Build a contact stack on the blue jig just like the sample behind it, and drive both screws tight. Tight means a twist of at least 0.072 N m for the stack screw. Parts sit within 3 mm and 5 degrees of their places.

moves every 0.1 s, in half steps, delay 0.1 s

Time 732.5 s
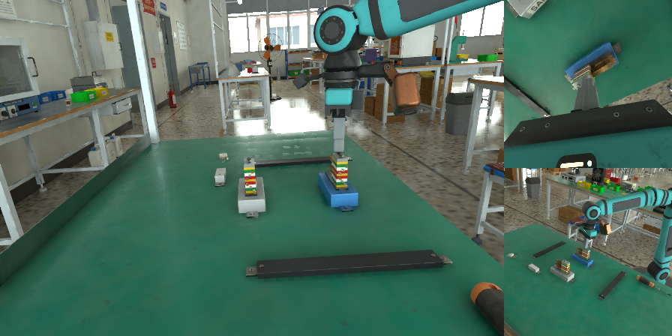C520 R541552419500600500529500596000

R502494499502374499500
R502496499502362499500
R500498497500358500500
R500496497500358500500
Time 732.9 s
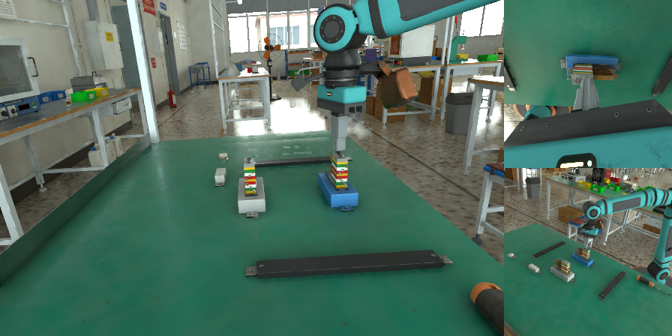C520 R541552419500600500451500587000

R500498497501358502500
R502496499501358502500
R503498498501358502500
R503496498500358500500
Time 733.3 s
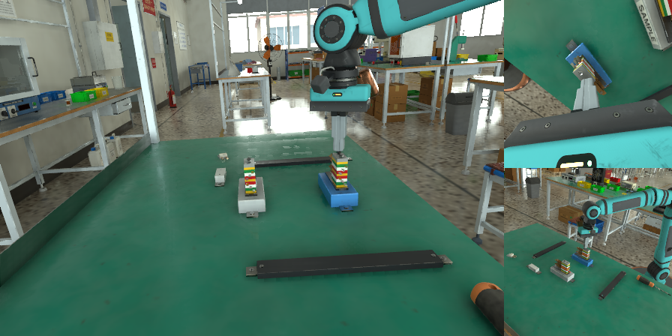C520 R541552419500600500405500533000

R503498498500358500500
R500496497500358500500
R502498499501358502500
R502496499501358502500
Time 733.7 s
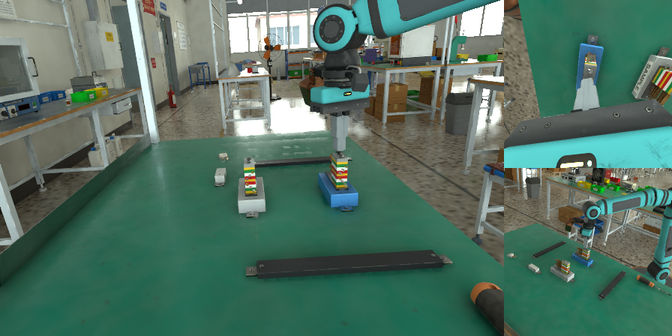C520 R541552419501600500412500452000

R502496499501358502500
R502496499500358500500
R500498497500358500500
R500498497498360501500
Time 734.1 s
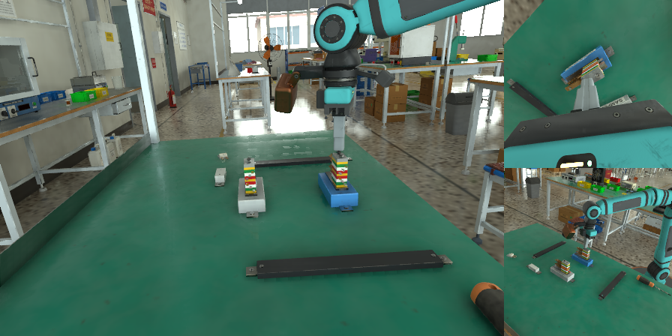C520 R541552419500600501477501403000

R502498496498360501500
R503496498500358500500
R502496499500358500500
R502496499500358500500
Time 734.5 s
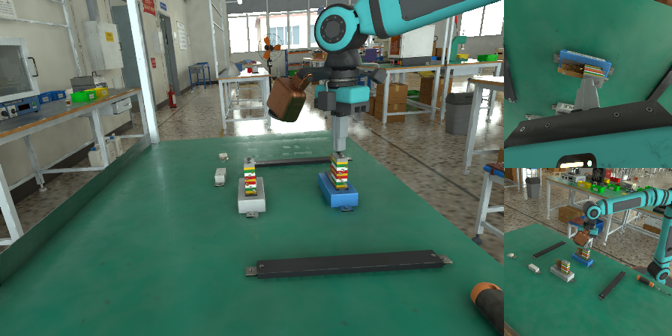C520 R541552419500600500556501417000

R502498499499358498500
R502498499500358500500
R502498499500358500500
R502498499500358500500
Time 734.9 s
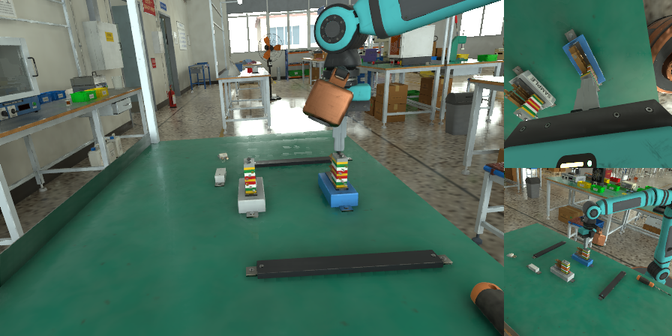C520 R541552419500600500599500486000

R502498499500360500500
R500502497502392499500
R500506497502438499500
R502508496502508499500
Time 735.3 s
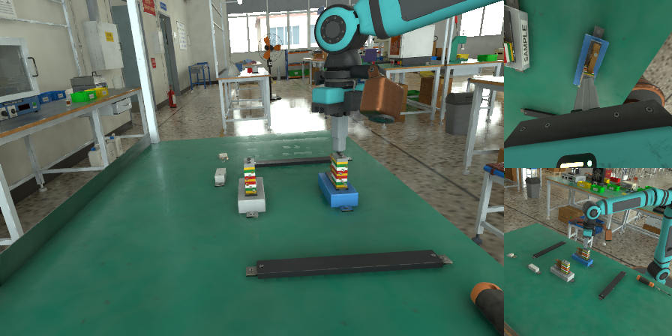C520 R541552419500600500581500559000

R503504498500572500500
R503504498500618500500
R502504499498638501500
R502504499498644501500
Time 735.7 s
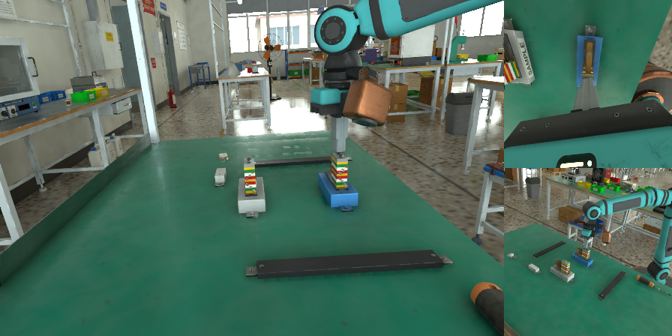C520 R541552419500600501598500522000

R502504499498646501500
R502504499500646500500
R502504499500646500500
R502504499500644500500
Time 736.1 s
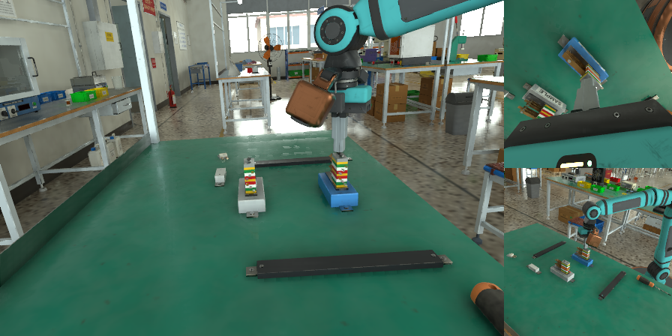C520 R541552419500600500582500442000

R500504500500644500500
R500504500500644500500
R500504500503646500500
R501504502503646500500
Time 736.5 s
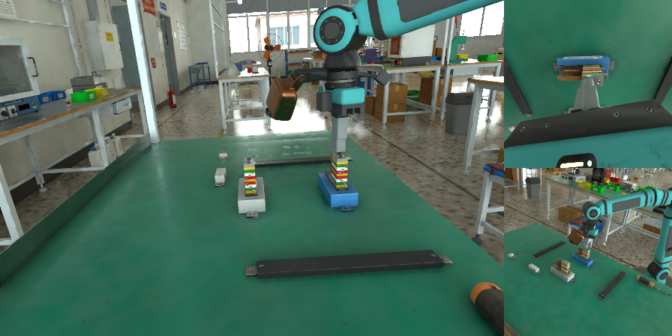C520 R541552419500600499512499401000

R503504500503644500500
R503504500502644499500
R503504500502644499500
R503504500502646499500
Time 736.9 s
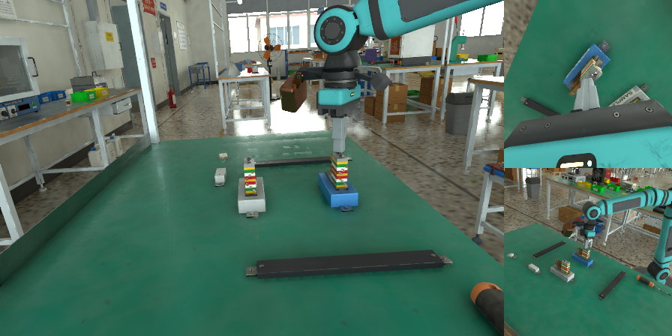C520 R541552419500600499435499424000

R503504500502644499500
R503504500502644499500
R503506500502644499500
R503506500502646499500
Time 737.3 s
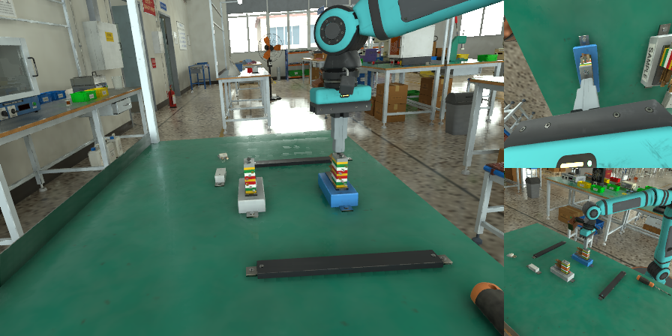C520 R541553419499600500400499497000

R504506499499646498500
R504504499499644498500
R504504499499644498500
R504506499500644497500
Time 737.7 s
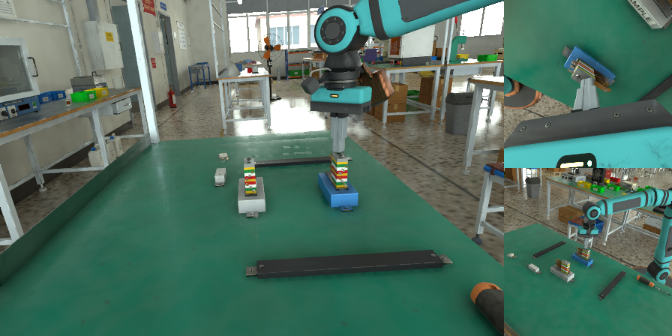C520 R541553419499600500431499572000

R504506499499646498500
R504504499499644498500
R504504499499624498500
R503504498499580498500
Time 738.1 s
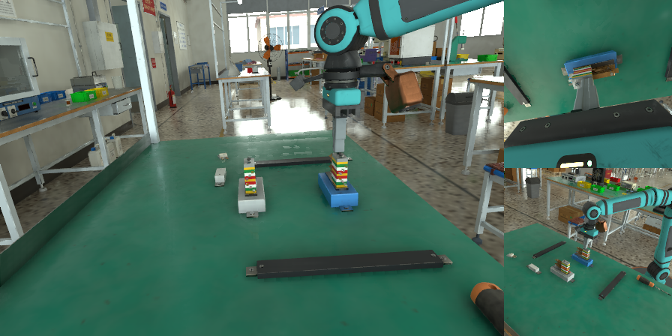C520 R541553419499600500507500600000

hold
hold
hold
hold
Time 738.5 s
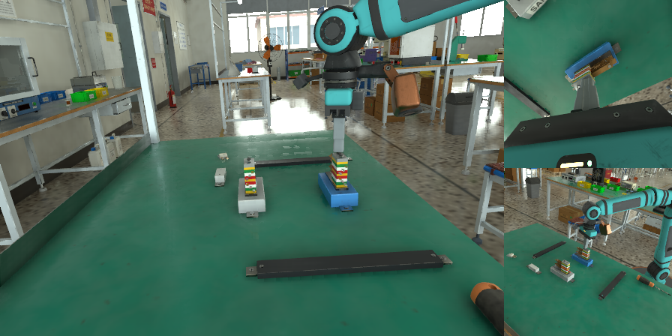C520 R541553419500600500531500595000

R503498498
R503494498500492500500
R503492498500454500500
R503492498500410500500
R502494499500376500500
R502496499500362500500
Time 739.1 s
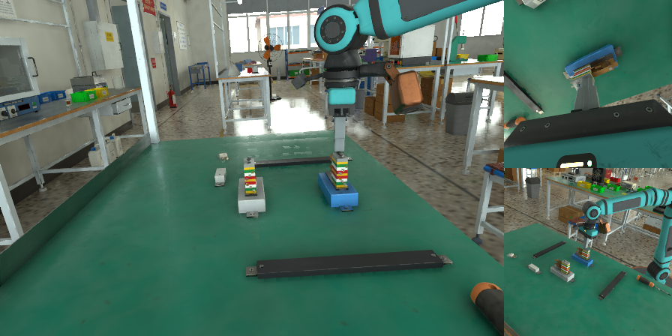C520 R541552419500600500510500600000

R502498499500358500500
R502498499503358500500
R500498497501358502500
R500496497501358502500
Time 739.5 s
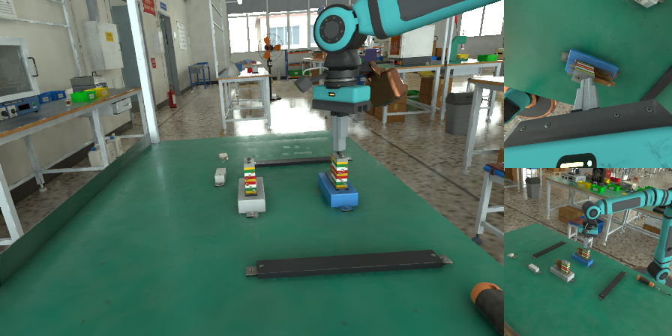C520 R541552419500600499434501575000

R502496496500358500500
R503496498501358502500
R503498498501358502500
R502498499501358502500
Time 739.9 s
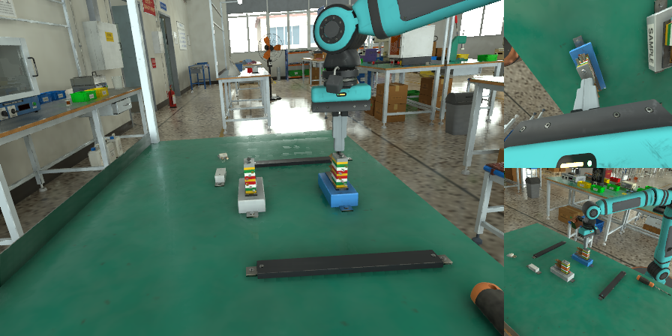C520 R541552419500600500400500502000

R502498499500358500500
R500496497500358500500
R502496499500358500500
R502496499501358502500
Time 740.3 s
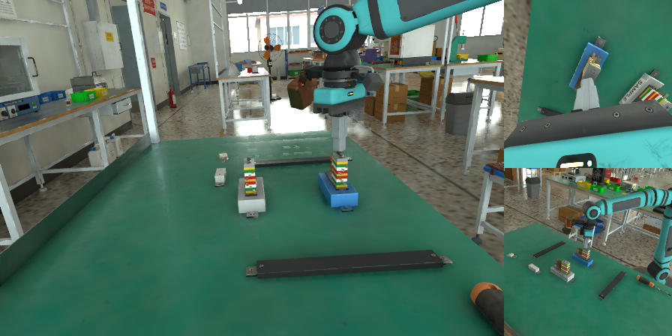C520 R541552419500600500431500427000

R502498499501358502500
R502498499498358501500
R500498497500358500500
R502496499500358500500
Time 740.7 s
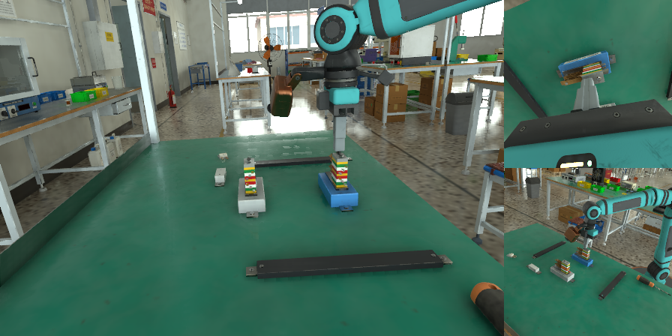C520 R541552419500600501508501400000

R502496496500358500500
R503496498500358500500
R502498499499358498500
R502498499499360498500
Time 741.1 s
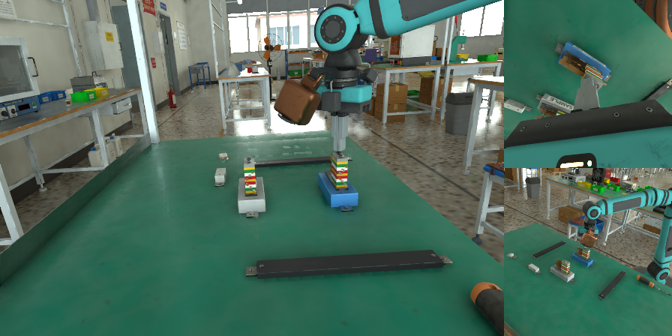C520 R541552419500600500579501439000

R502498499499360498500
R500498497500358500500
R500498497500360500500
R500502497500390500500
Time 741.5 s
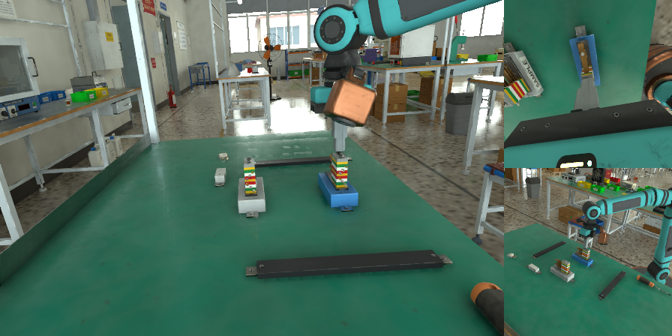C520 R541552419500600500596500527000

R502506499
R502508499500508500500
R502506499500574500500
R502506499500618500500
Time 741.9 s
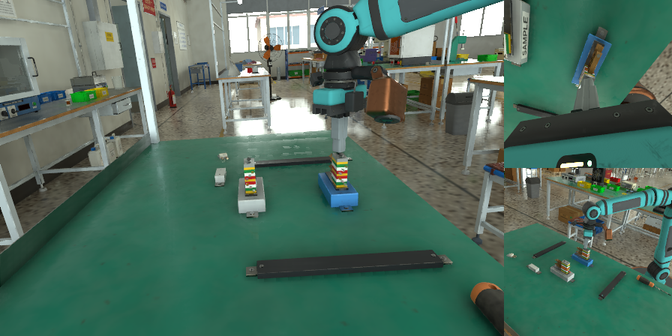C520 R541553419500600500581500558000

R502506499500638500500
R502506499500644500500
R502506499500646500500
R502506499500646500500
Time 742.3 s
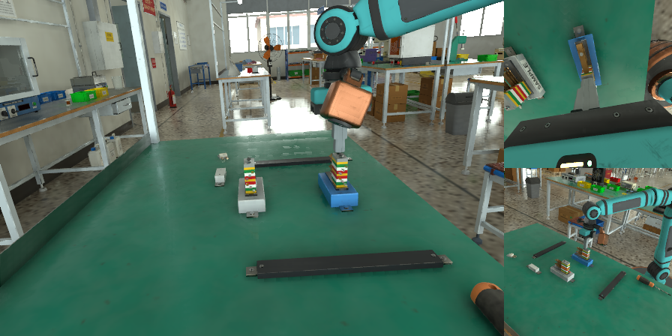C520 R541553419500600500600500491000

R502506499500644500500
R502506499500644500500
R502506499500644500500
R502506499501646502500
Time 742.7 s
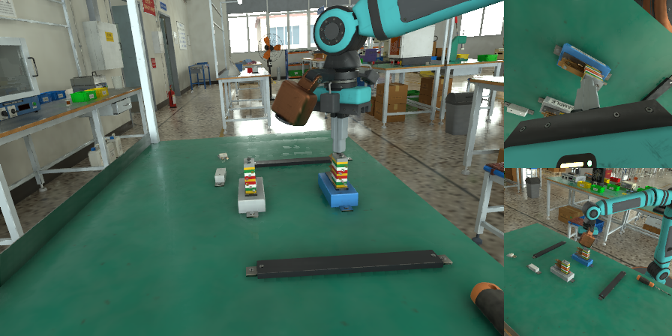C520 R541553419500600499560499420000

R503506500503646500500
R503506500502644499500
R503506500502644499500
R503506500500644500500
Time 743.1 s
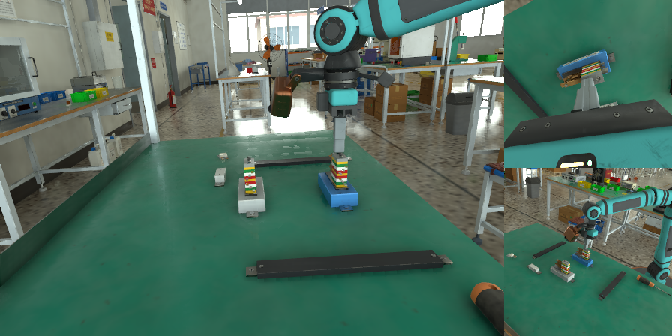C520 R541553419500600499471499404000

R503506500502646499500
R503506500502644499500
R503506500502644499500
R503506500502644499500
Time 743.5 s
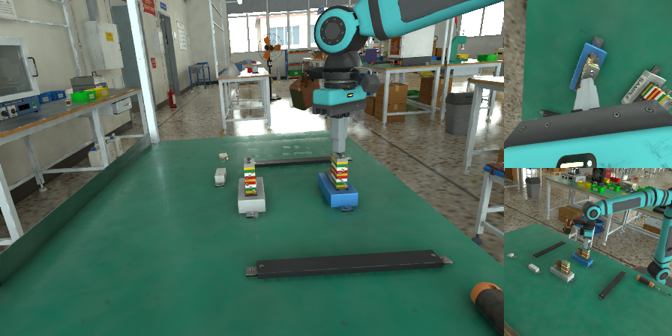C520 R541553419499600499414499448000

R503506500500646497500
R504506499500646497500
R504506499499644498500
R504506499500644500500
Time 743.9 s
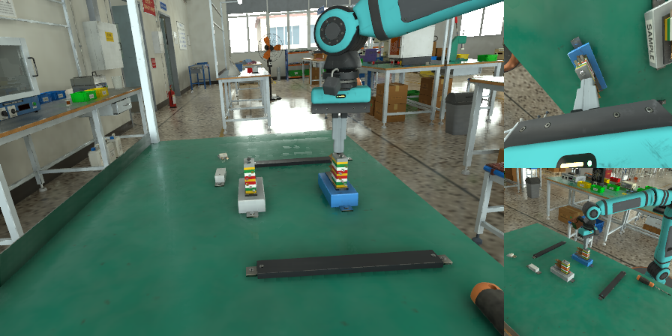C520 R541553419499600500404500529000

R504506499499644498500
R504506499500644497500
R504506499499644498500
R504506499499646498500
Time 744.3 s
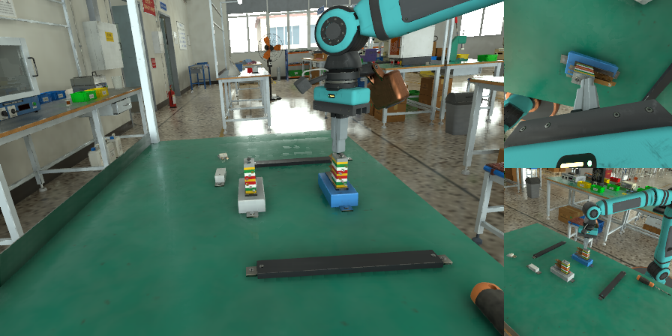C520 R541553419499600500456500590000

R503506498499624498500
R503506498499580498500
R503504498499538498500
hold
